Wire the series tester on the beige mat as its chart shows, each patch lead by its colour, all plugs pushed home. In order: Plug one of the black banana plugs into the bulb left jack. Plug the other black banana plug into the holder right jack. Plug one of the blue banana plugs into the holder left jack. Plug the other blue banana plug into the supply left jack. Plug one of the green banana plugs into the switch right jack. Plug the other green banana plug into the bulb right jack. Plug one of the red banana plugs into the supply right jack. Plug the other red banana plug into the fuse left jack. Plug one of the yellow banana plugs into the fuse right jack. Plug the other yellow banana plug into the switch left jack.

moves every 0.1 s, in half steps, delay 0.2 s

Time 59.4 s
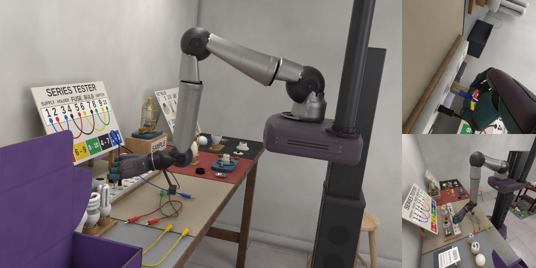C511 R438603570425536556440500420002t520534606i519557608m507545563r490543555l478542550e498494563

hold
R503500505
R503500512
R502500517
R502498514
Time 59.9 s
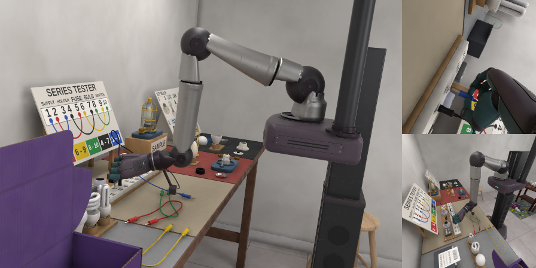C511 R438604570425536556440500420002t519534606i519557608m507545563r490543555l478542550e498494563

hold
hold
hold
hold
R500500500
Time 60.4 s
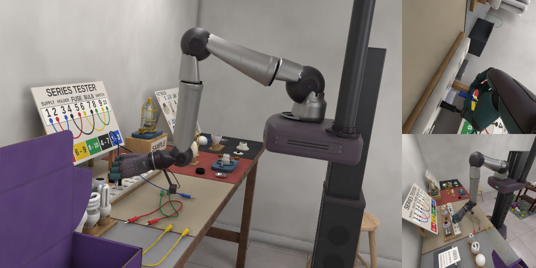C511 R438604572425536556440500420002t519534606i519557608m507545563r490543555l478542550e498494564

R500504497
R500506497
R501506498
R500508500
R503510500
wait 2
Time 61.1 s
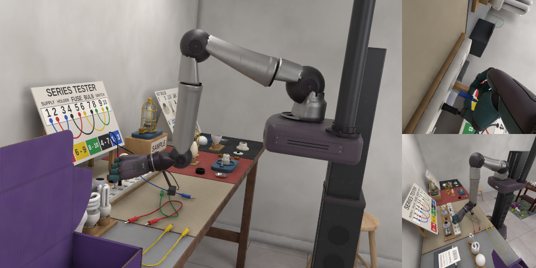C511 R438605571425536556440500420002t519534606i519557608m507545563r490543555l478542550e498496563

hold
R503504500t500506498i501494497e499504507
R502510497i501493496
R504514498t500508497i501492496
R504516498t501509496i502491495
